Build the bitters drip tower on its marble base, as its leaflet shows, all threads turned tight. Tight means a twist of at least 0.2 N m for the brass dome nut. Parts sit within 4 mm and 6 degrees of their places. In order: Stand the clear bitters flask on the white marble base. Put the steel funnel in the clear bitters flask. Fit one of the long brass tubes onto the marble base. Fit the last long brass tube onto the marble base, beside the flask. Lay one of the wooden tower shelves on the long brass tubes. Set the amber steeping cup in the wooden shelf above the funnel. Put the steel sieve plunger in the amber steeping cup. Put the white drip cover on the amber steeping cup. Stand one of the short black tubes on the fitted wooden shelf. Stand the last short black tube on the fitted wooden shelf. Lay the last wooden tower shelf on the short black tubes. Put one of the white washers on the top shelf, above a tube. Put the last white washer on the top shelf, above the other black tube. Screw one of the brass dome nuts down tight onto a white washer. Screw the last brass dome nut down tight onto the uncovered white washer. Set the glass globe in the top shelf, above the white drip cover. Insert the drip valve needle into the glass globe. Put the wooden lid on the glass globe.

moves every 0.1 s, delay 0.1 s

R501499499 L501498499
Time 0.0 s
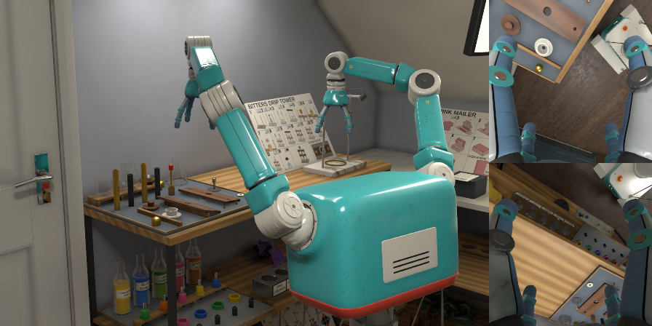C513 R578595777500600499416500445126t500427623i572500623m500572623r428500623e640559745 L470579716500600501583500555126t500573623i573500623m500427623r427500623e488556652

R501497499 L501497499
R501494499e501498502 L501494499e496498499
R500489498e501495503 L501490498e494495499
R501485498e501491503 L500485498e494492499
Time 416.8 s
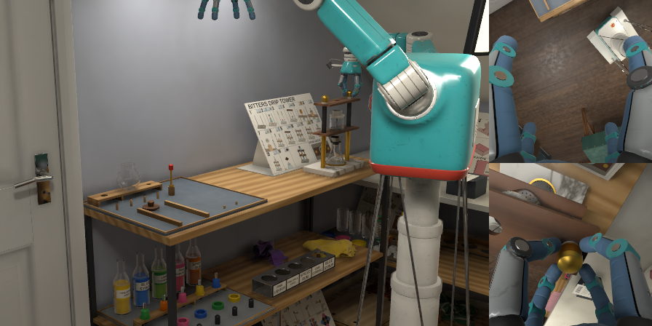C513 R608581888499600500587500549031t500477623i522500623m500522623r478500623e660532837 L490502685499600501537500593126t500573623i573500623m500427623r427500623e545486654

R501499500500444500500
R500499500500444500500e499498499
R500498500500445501500
R501498500500444501500t500501500i498500500m500499500r501500500
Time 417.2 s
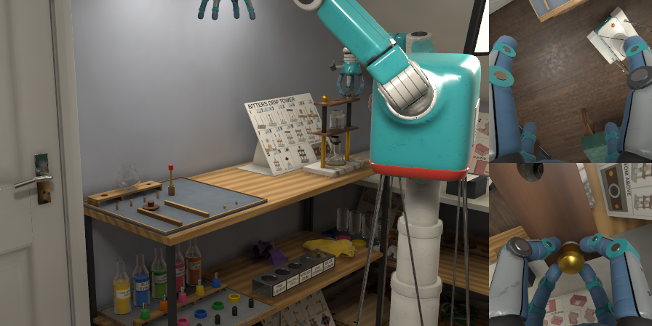C513 R608582888500600499522501598031t500477623i522500623m500522623r478500623e660532837 L490502685499600501537500593126t500573623i573500623m500427623r427500623e545486654

R502499500501444500500t500504500i495500500m500495500r505500500
R501499500501445500500i495500500 L501498500
R500499499500461500500t500504500i495500500m500495500r505500500
Rt500504500i500500499m500495500r505500500
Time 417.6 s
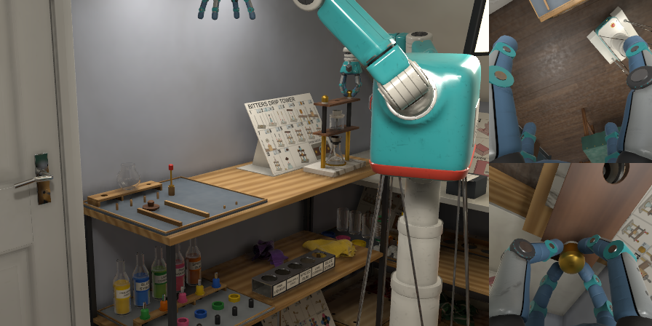C513 R608581888499600499445500584024t500481623i519500624m500519623r481500623e660532837 L490502685499600501537500593126t500573623i573500623m500427623r427500623e545486654

R501499500500513500500t500504500m500499500r505500500
R501498500500538500500t500501499i495500498m500496498r503500498
R501499500500552500500t500505497i487500495m500489495r509500495
R500499499500556500500t500510495i481500492m500483491r515500492
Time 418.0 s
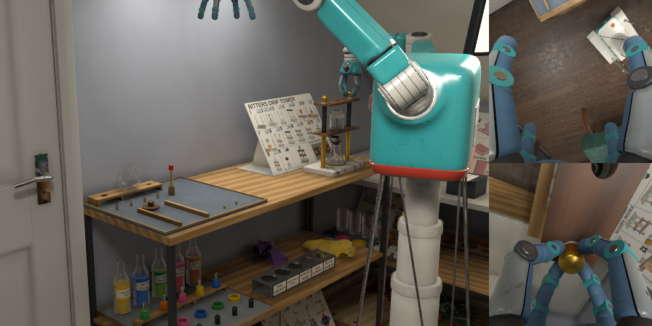C513 R608581888500600499472501596022t500482623i519500623m500518623r483500623e659532837 L490502685499600501537500593126t500573623i573500623m500427623r427500623e544486654

R501498499500556500500t500511494i481500491m500482491r516500491
R501498500500556500500t500508496i487500494m500488494r512500494
R501498500500556500500
R501498500500556500500
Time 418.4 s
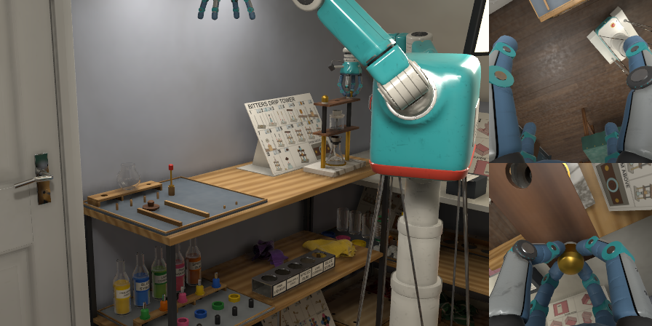C513 R608582888500600500553500585020t500483622i517500623m500517623r484500623e660532837 L490502685499600501537500593126t500573623i573500623m500427623r427500623e544486654

R501498500500556501500
R501498500500556501500i486500494m500487494
R501498500500556500500t500509496i485500493m500486493r514500493
R501498500500556500500t500511495i483500492m500484492r516500492
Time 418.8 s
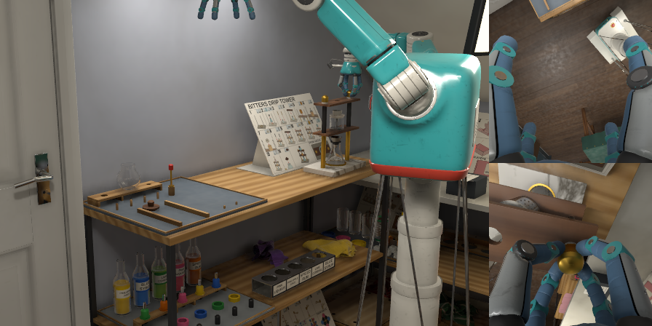C513 R608582888499600501598501518020t500483622i517500623m500517623r484500623e660532837 L490502685499600501537500593126t500573623i573500623m500427623r427500623e544486654

R502498500500556500500t500511494i482500491m500483491r517500491
R502498500500556500500e500497499
R502498500500556500500
R502498500500556500500
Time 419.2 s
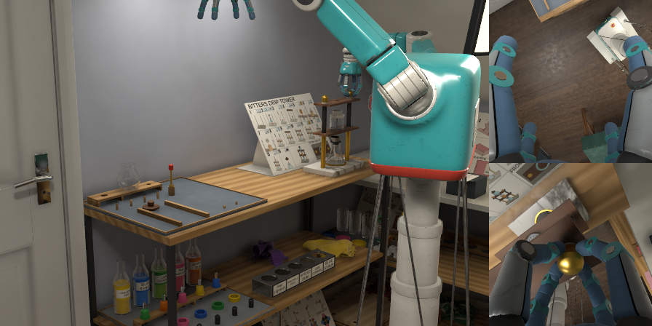C513 R608582888500600501579501439020t500483622i517500623m500517623r484500623e660531837 L490502685499600501537500593126t500573623i573500623m500427623r427500623e544486654

R502498500499556500500
R502498500500556500500
R502498500500556500500
R502498500500556500500
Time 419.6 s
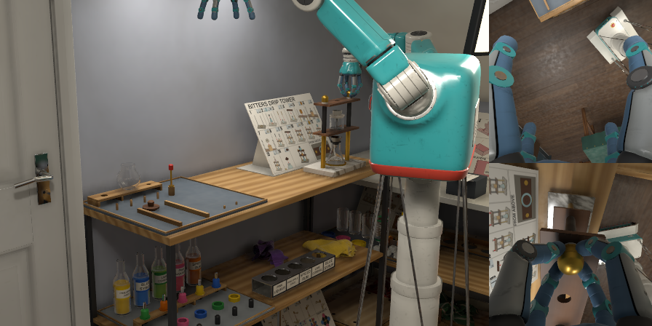C513 R608582888501600501508501400020t500483622i517500623m500517623r484500623e659531837 L490502685499600501537500593126t500573623i573500623m500427623r427500623e544486654

R502498500500556500500
R502498500500556500500
R502498500500556500500
R502498499500556500500
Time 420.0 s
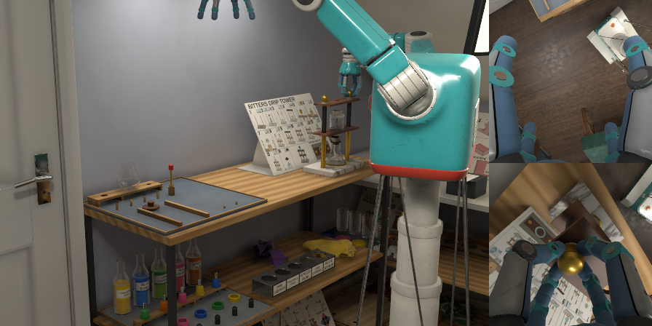C513 R608582888501600500432501427020t500483622i517500623m500517623r484500623e659532837 L490502685499600501537500593126t500573623i573500623m500427623r427500623e544486654

R502498499500556500500
R502498499500556501500t500510495i484500492m501484492r516500492
R502498499500556501500t500504498i493500497m500493497r507500497e500496500
R502498499500555500500t500499500i501500500m500501500r499500500
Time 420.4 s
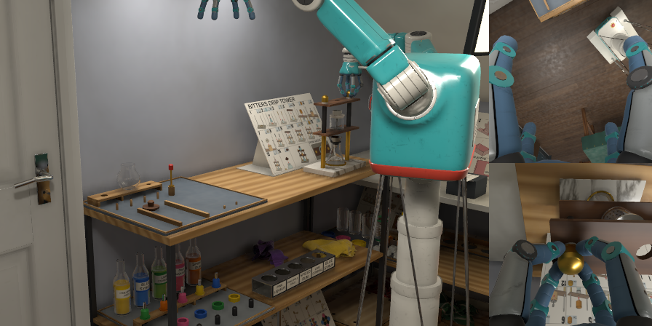C513 R608582888500600500400500502020t500483622i517500623m500517623r484500623e659532837 L490502685499600501537500593126t500573623i573500623m500427623r427500623e544486654

R501498499500539500500t500498500i502500500m500502500r498500500
R501498499500517500500t500497500i502500500m500502500r497500500
Rt500497500i503500500m500502500r497500500
Rt500498500i502500500
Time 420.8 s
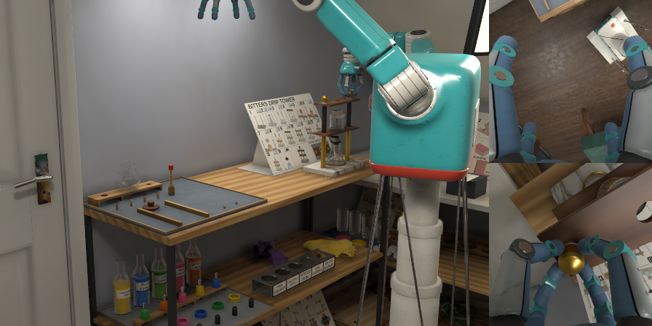C513 R608582888500600500411501546026t500481622i519500623m500520623r481500623e659531837 L490502685499600501537500593126t500573623i573500623m500427623r427500623e544486654

Rm500501499
R501499500500483500500i501500500m500502500r499500500
R501499500500459500500t500499501i501500500m500502500r499500500
R501499500500445500500i501500500r499500500
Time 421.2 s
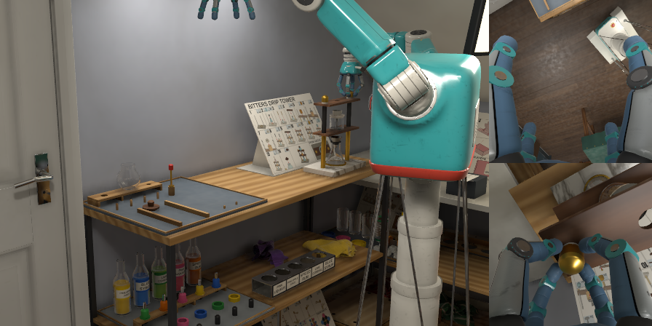C513 R608582888500600500404501529028t500479622i521500623m500521623r479500623e659531837 L490502685499600501537500593126t500573623i573500623m500427623r427500623e544486654

R500499499500442500500t500498501i501500500r499500500
R500498499500442500500t500499500i501500500r499500500
R501499500500442500500
R501499500500442500500
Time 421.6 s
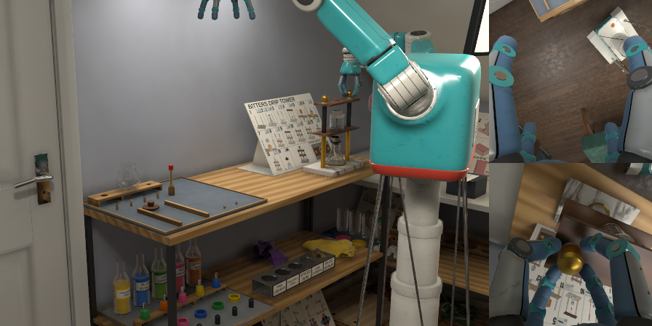C513 R608582888501600500416500446031t500478623i522500623m500523623r478500623e659531837 L490502685499600501537500593126t500573623i573500623m500427623r427500623e544486654

R501498499501442500500
R501498499501442500500
R501499500500442500500
R501499500500441500500
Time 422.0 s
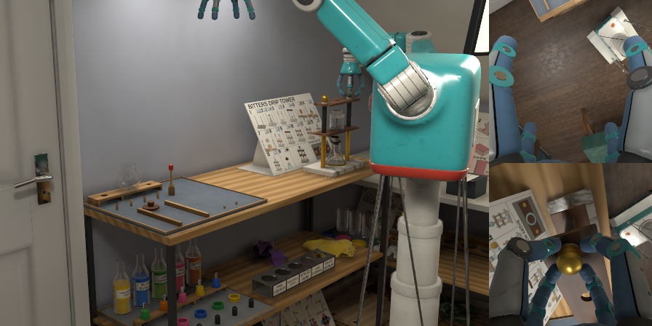C513 R608582888501600501486501401031t500478623i523500623m500523623r478500623e660531837 L490502685499600501537500593126t500573623i573500623m500427623r427500623e544486654

R501499500500442500500
R501498500500442500500e500495499
R501499499500442500500
R501498499501442501500
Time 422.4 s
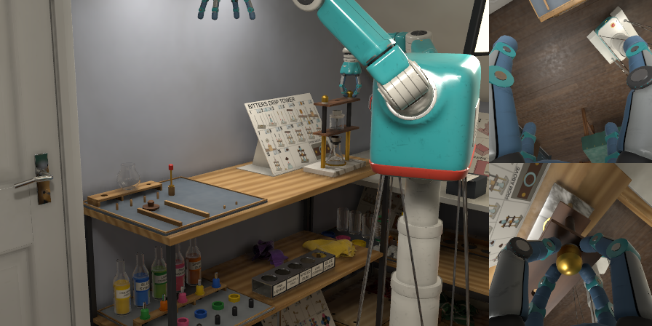C513 R608582888500600500567500426031t500478623i523500623m500523623r478500623e659531837 L490502685499600501537500593126t500573623i573500623m500427623r427500623e544486654

R502499500501442500500
R501498500500441500500
R500499500500442500500t500501500i498500500m500498500r502500500
R500499500500442500500t500505500i495500500m500495500r505500500
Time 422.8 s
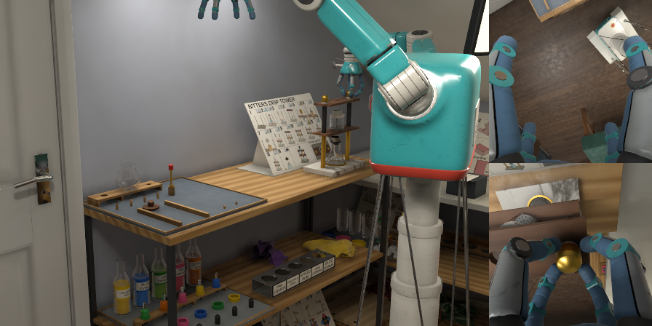C513 R608582888500600500600500504031t500478623i523500623m500523623r478500623e660531837 L490502685499600501537500593126t500573623i573500623m500427623r427500623e545486654

R501499499500442500500m500495500
R501499499500459500500t500505500i495500500m500495500r505500500
R501498500500483500500t500499500i495500500m500494500r505500500
R502499500500496500500t500499500i499500500m500497500r501500500
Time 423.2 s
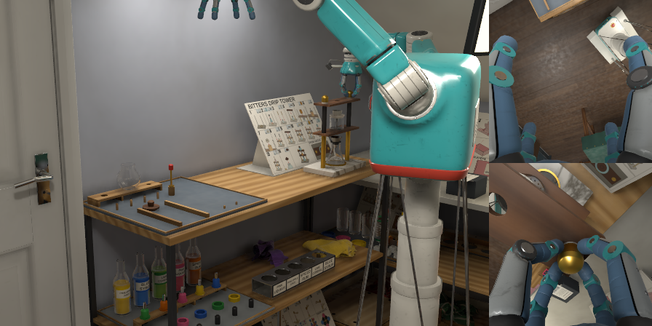C513 R608582888499600500575500566023t500481624i519500624m500518624r482500624e660531837 L490502685499600501537500593126t500573623i573500623m500427623r427500623e545486654

Rt500506497i492500496m500493496r507500496
Rt500513494i484500492m500486492r515500492
Rt500518492i477500487m500480488r521500488
R501498500500501500500t500517492r521500488
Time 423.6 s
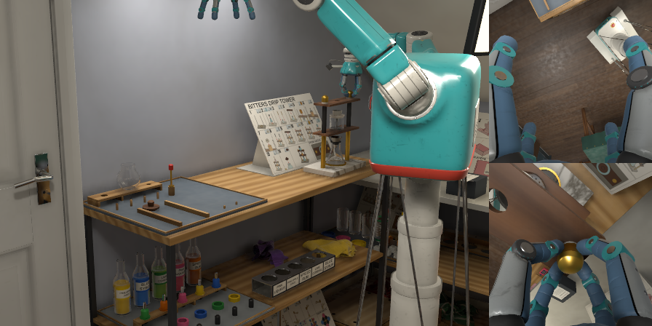C513 R608582888499600500574501567020t500482623i518500623m500516623r484500623e660531837 L490502685499600501537500593126t500573623i573500623m500427623r427500623e545486654

R501498500500512500500t500518490i475500485m500477486r524500486
R501498500500527500500
R501498500500535500500t500515492i479499488m500481489r519499489
R501498500500538500500t500513494i481499490m500483491r517499491
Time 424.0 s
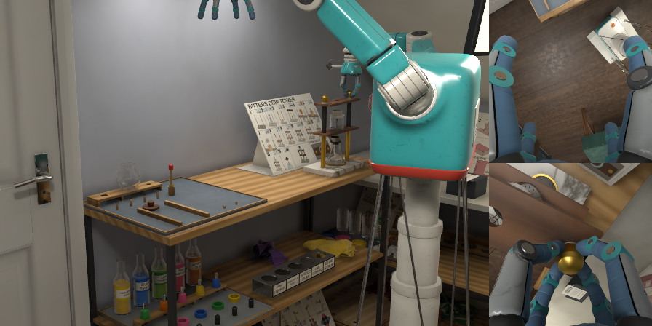C513 R608582888499600500589501545019t500483623i517500623m500515622r484500623e660531837 L490502685499600501537500593126t500573623i573500623m500427623r427500623e545486654

R501498500500538500500t500515492i479499488m500481489r520499489
R501498500500538500500t500517491i476499486m500478487r522499487
R501498500501535500500t500518490i475499485m500477486r524499485
R502498500501531500500i475499485r524499485
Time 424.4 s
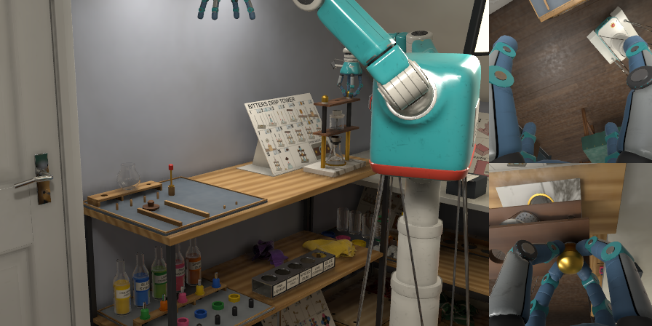C513 R608582888500600500600500491019t500483623i517500623m500516623r484500623e660531837 L490502685499600501537500593126t500573623i573500623m500427623r427500623e545486654

R502498500500528500500i475499485r524499485
R502498501500527500500i475499485r524499485
R502498501500527500500
R502498501500528500500
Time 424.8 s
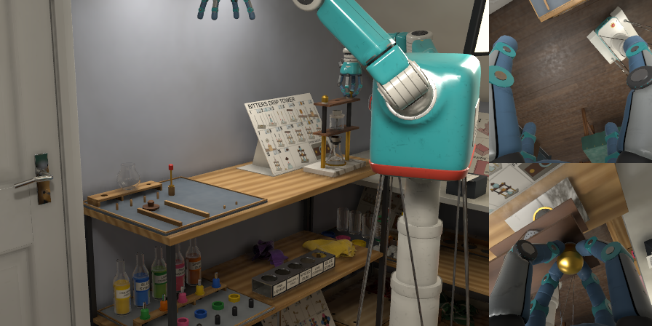C513 R608582887500600501587501451019t500483623i517500623m500515623r484500623e660531837 L490502685499600501537500593126t500573623i573500623m500427623r427500623e545486654

R502498501500528500500i476499485r524499485
R502498501500527500500i476499485r524499485
R502498501500527500500i476499485r524499485
R502498501500528500500i476499485r524499485
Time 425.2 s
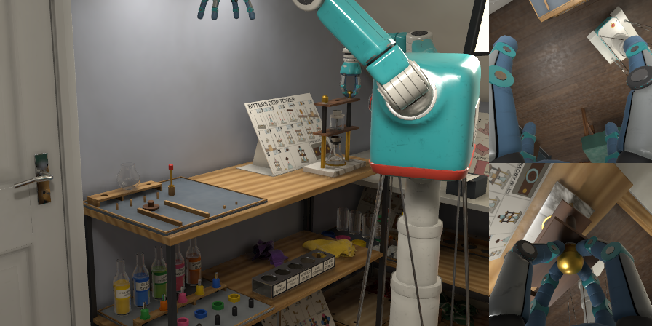C513 R608582887500600501560500420019t500483623i517500623m500516623r484500623e660531837 L490502685499600501537500593126t500573623i573500623m500427623r427500623e545486654

R502498501500528500500i476499485r524499485
R502498501500527500500i476499485r524499485
R503498501500527500500i476498485r524498485
R503498501500528500500i476498485r524498485
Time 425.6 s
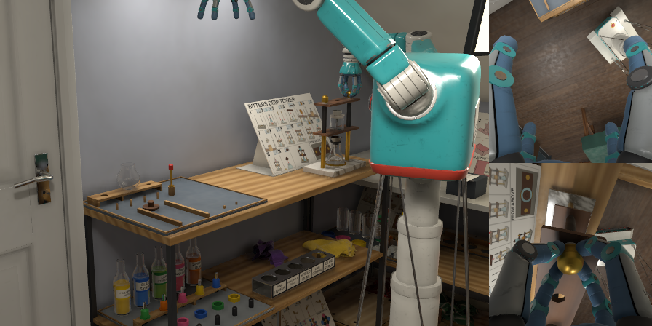C513 R608582887500600501523500403019t500483623i517500623m500516623r484500623e660531837 L490502685499600501537500593126t500573623i573500623m500427623r427500623e545486654

R503498501500528500500i476498485r524498485
R503498500500528500500i476498485r524498485
R503498500500528500500i476498485r524498485
R503498500500527500500i476498485r524498485
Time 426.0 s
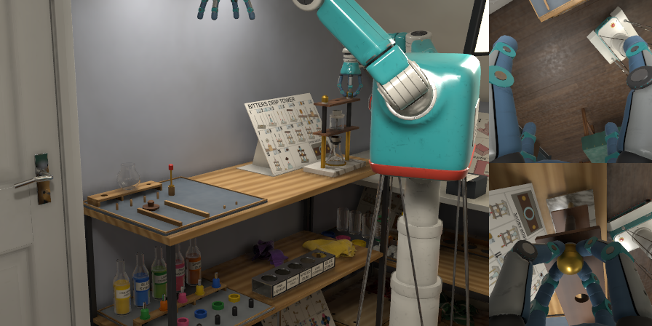C513 R608582888500600501482501402019t500483623i516500623m500516623r484500623e660531837 L490502685499600501537500593126t500573623i573500623m500427623r427500623e545486654

R503498500500522500500i476498485r524498485
R503498500500515500500i476498485r524498485
R503498500500511499500i476498485r524498485
R501499500500496500500i476498485r524498485
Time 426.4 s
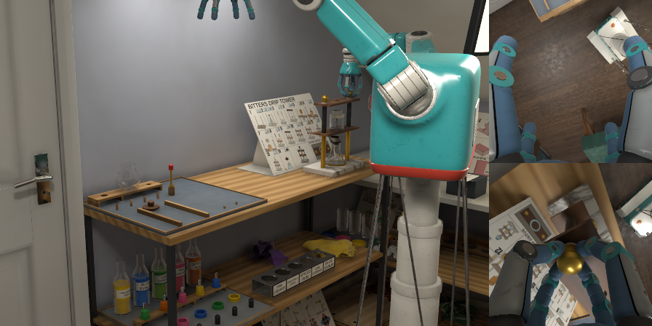C513 R608582888500600501455501411019t500483623i516500623m500516623r484500623e660531837 L490502685499600501537500593126t500573623i573500623m500427623r427500623e545486654

Ri476498486r524498485
Ri476498485r524498485
Ri476498485r524498485
Ri476498485r524498485
R502498499500505500500t500515492i479498488m500480488r521498488
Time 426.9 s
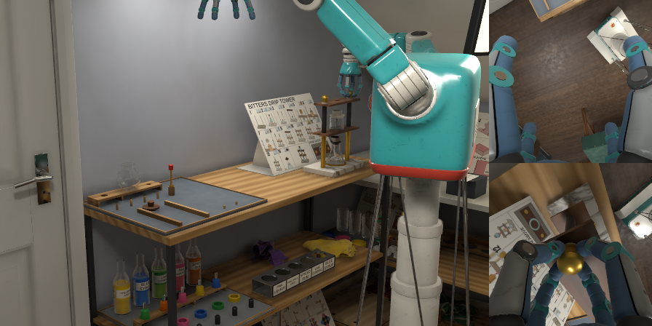C513 R608582888500600501460501408019t500483623i516500623m500516623r484500623e660532837 L490502685499600501537500593126t500573623i573500623m500427623r427500623e545486654

R502498499500515500500t500512494i483498491m499483491r517498491
R501499500500523500500t500513493i482498490m499482490r519498489
R501499500500526500500t500515492i479498488m499480488r521498487
R501499499500520500500t500516491i477498486m499477486r524498486
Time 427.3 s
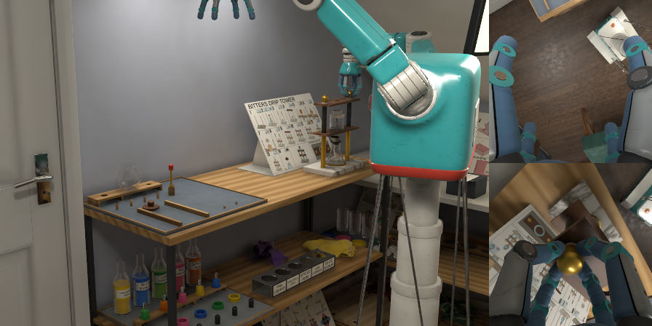C513 R608582888501600501439501421019t500483623i516500623m500516623r484500623e660532837 L490502685499600501537500593126t500573623i573500623m500427623r427500623e545486654

R501499499500510500500t500517490i476498485m499476485r525498484
Ri476498486m499477486r524498485
Ri476498486m499477486r524498485
Ri476498486m499477486r524498485
R501498500500506500500i477498486m499476486r525498485
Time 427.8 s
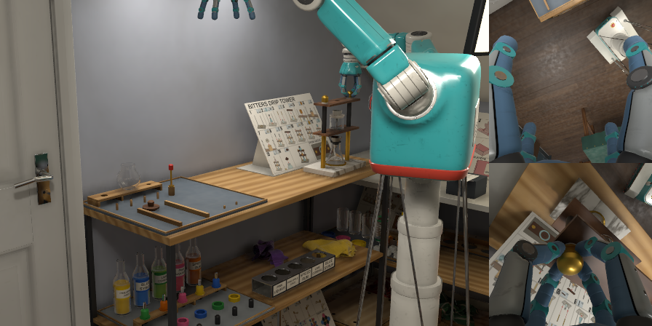C513 R608582888501600501429501429019t500483622i516500623m500516622r484500622e660532837 L490502685499600501537500593126t500573623i573500623m500427623r427500623e545486654

R501498500500516500500t500517491i477498486m499476486r525498485
R501498499500517500500i476498486m499476486r524498485
R501498499500510500500i476498486m499476486r524498485
Ri476498486m499476486r525498485
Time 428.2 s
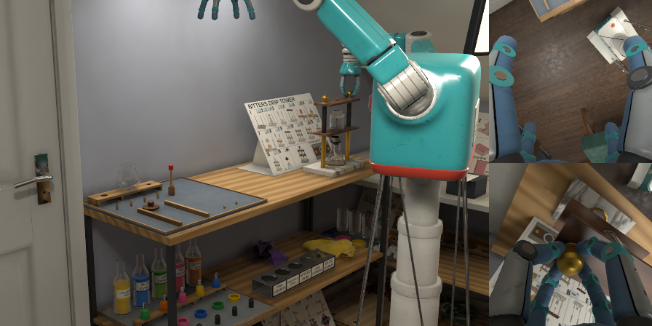C513 R608582888501600501419501441019t500483623i516500623m500516623r484500622e659532837 L490502685499600501537500593126t500573623i573500623m500427623r427500623e545486654

Ri477498486m499476486r525498485
Ri477498486m499476486r525498485
Rt500509496i487499494m499487494r513499494
Rt500500499i499500500m500499500r501500500
Rt500499500i501500500m500501500r499500500
R502499500t500498500i503500500m500503500r498500500
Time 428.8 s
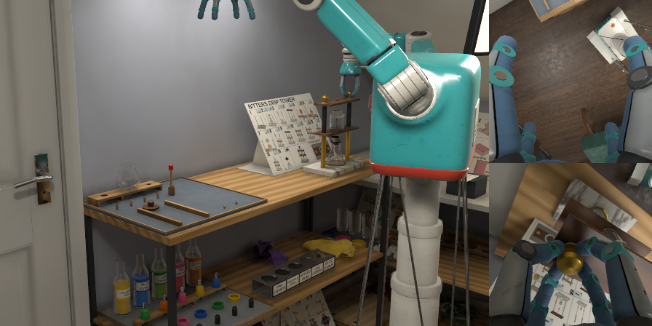C513 R608582887501600501418501443021t500482623i517500623m500517623r482500623e659532837 L490502685499600501537500593126t500573623i573500623m500427623r427500623e545486654

Rt500497499i504500499m500504499r497500499
R501499500t500494500i507500500m500507500r494500500
Rr494500500
Rr496500500
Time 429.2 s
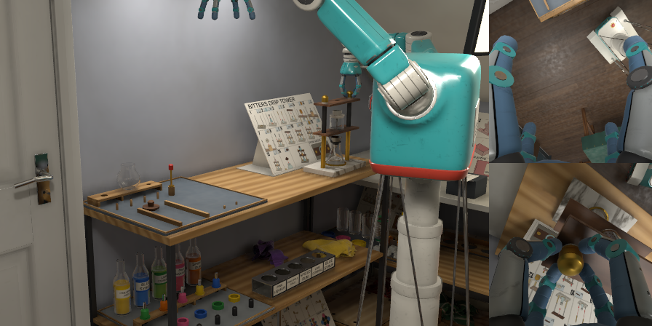C513 R608582888501600501417501444031t500477623i522500623m500522623r478500623e659532837 L490502685499600501537500593126t500573623i573500623m500427623r427500623e545486654

hold
hold
R501496499
R501491499
R501484499
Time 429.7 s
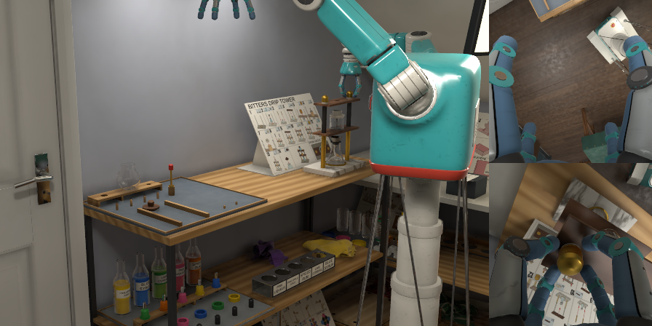C513 R608582887501600501417501444036t500475623i525500623m500525623r475500623e659531837 L490502685499600501537500593126t500573623i573500623m500427623r427500623e545486654

R500477499
R500474497t500491500i508500500m500509500r491500500
R499475493t500486500i514500500m500514500r485500500
R498479489t500487500m500513500
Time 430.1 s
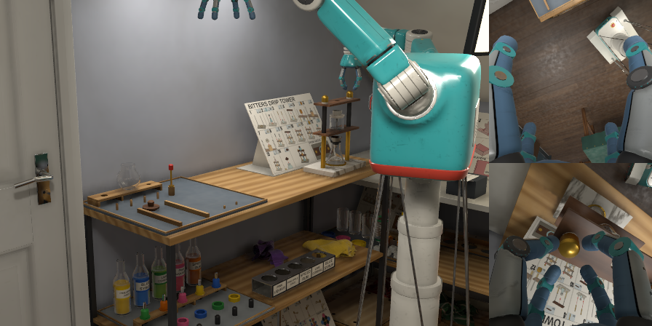C513 R608573887501600501417501444039t500474623i526500623m500526623r474500623e659530837 L490502685499600501537500593126t500573623i573500623m500427623r427500623e545486654

R497482486
R495484483i504500500
R494487479r499500500
R493490475
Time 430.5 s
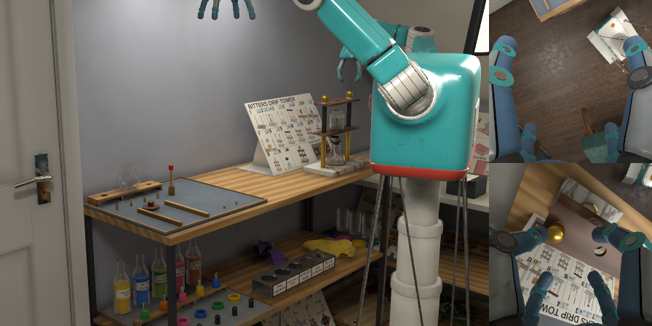C513 R606566881501600501417501444064t500461623i538500623m500539623r461500623e660527836 L490502685499600501537500593126t500573623i573500623m500427623r427500623e545486654

R492492471499500501500
R493493473
R495495481
R497497489500499500500
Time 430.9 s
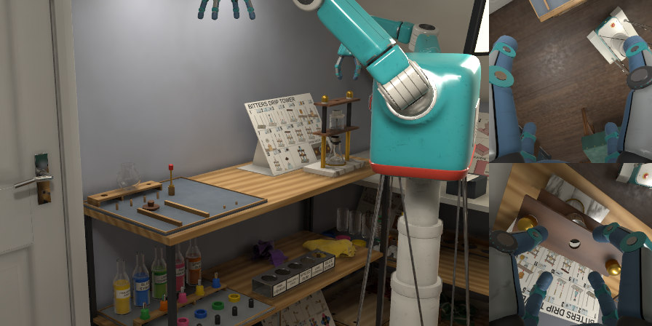C513 R602562870500600500417500444065t500461623i539500623m500539623r461500623e663525835 L490502685499600501537500593126t500573623i573500623m500427623r427500623e545486654

hold
hold
hold
B501500502
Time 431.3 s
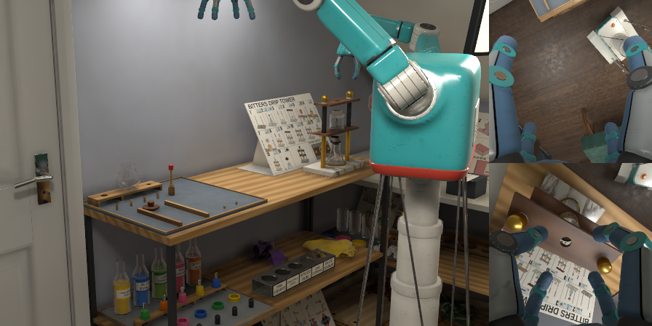C513 R601562867500600500418501443065t500461623i539500623m500539623r461500623e664525834 L490502685499600501537500593126t500573623i573500623m500427623r427500623e545486654

B502500508
B504500519
B507500531
R500499499 L501499498 B510501540
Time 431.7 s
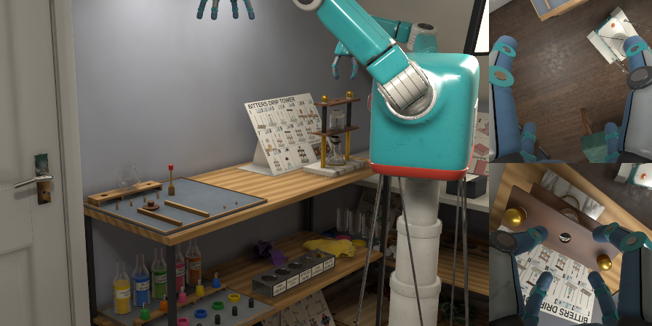C513 R597562867500600500419500442065t500461623i539500623m500539623r461500623e660525836 L490502683499600500536500593126t500573623i573500623m500427623r427500623e544486653

R498499499 B513502549
B515504557
L499499499 B517505565
R499499499 B518506567
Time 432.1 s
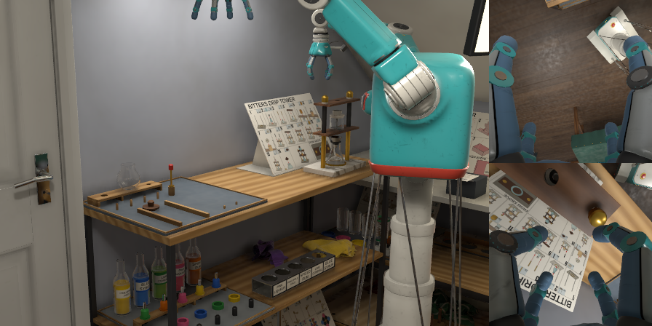C513 R570562864500600500427500431065t500461623i539500623m500539623r461500623e636525841 L488502667499600500523500597126t500573623i573500623m500427623r427500623e546486644

B520508566
L500499500 B521510566
B522512562
B523514561
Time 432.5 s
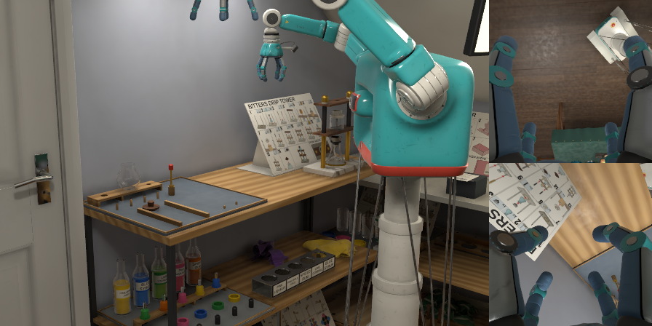C513 R522562849500600500446500416065t500461623i539500623m500539623r461500623e592525843 L490502638499600500499500600126t500573623i573500623m500427623r427500623e552485630

B523516559
B523519558
B523521558
B522523556
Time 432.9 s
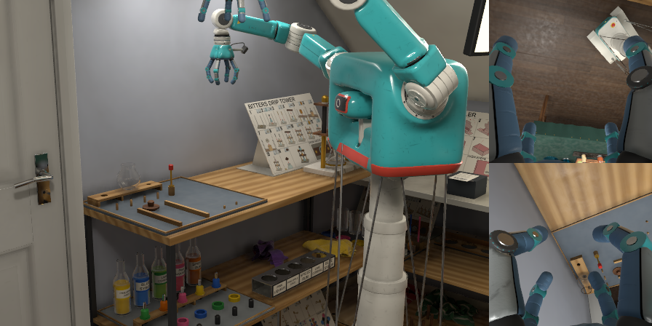C513 R479562824500600500467500406065t500461623i539500623m500539623r461500623e548525835 L498502612499600500475500597126t500573623i573500623m500427623r427500623e560486619

B520525552
B518527546
B516529539
R502498501 B514531531
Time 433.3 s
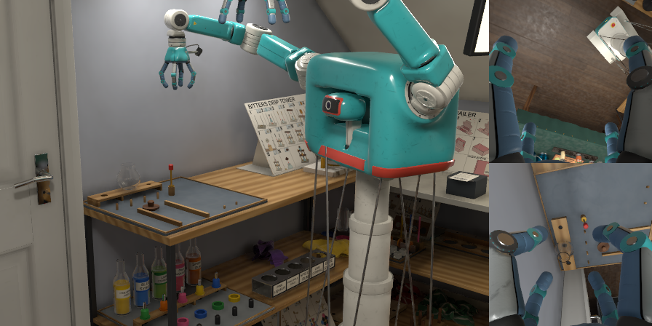C513 R444562792500600500489500401065t500461623i539500623m500539623r461500623e509525818 L509502589499600500454500589126t500573623i573500623m500427623r427500623e568486610

B512533524
B509535517
R501499501 B506536507
L500498501 B503537498
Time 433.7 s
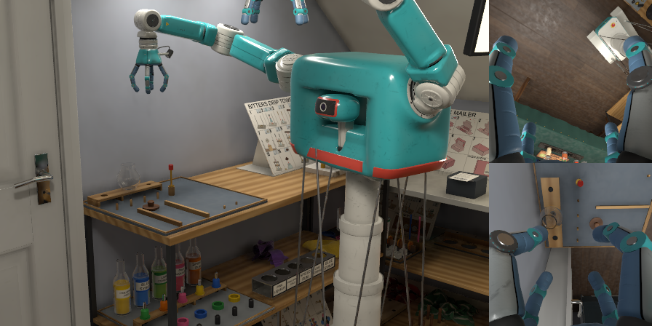C513 R425562768500600501503501400065t500461623i539500623m500539623r461500623e486525803 L518502576499600500443500582126t500573623i573500623m500427623r427500623e574486604

L501498502 B500538489
R503498504
hold
hold
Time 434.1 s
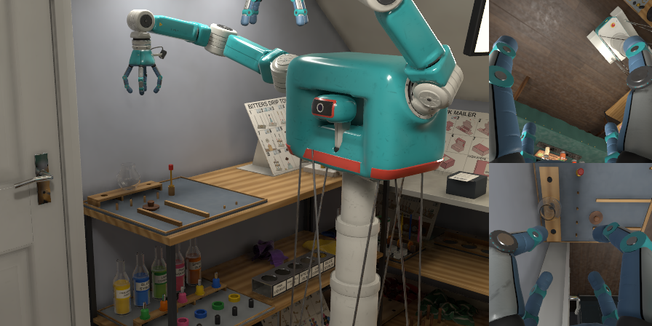C513 R423562766500600501503501400065t500461623i539500623m500539623r461500623e485525801 L516502574499600500442500582126t500573623i573500623m500427623r427500623e572486603

R500499499
hold
hold
hold
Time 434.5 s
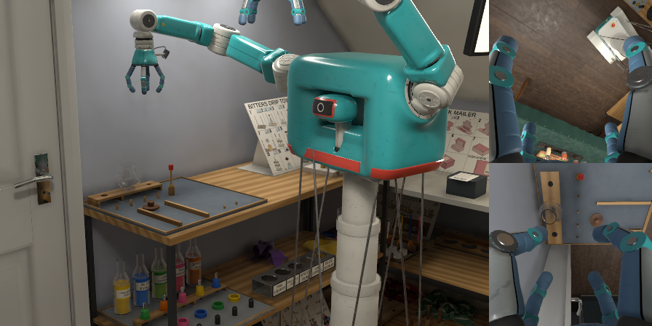C513 R424562767500600501503501400065t500461623i539500623m500539623r461500623e485525802 L516502575499600500443500582126t500573623i573500623m500427623r427500623e571486603

hold
hold
R500500500 B500500500
R499504501
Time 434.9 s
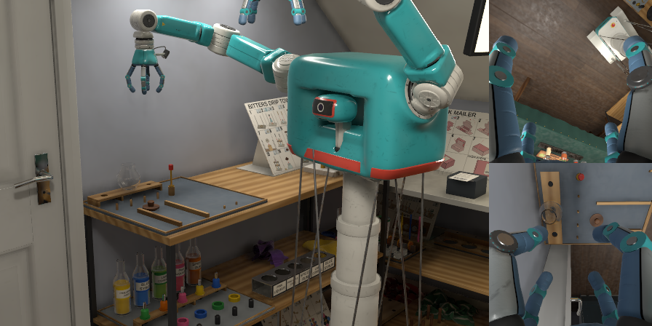C513 R424562768500600500503500400065t500461623i539500623m500539623r461500623e485525802 L516502575499600500443500582126t500573623i573500623m500427623r427500623e571486603

R495511503
R492523501 L504498500
R490532504
R487541507
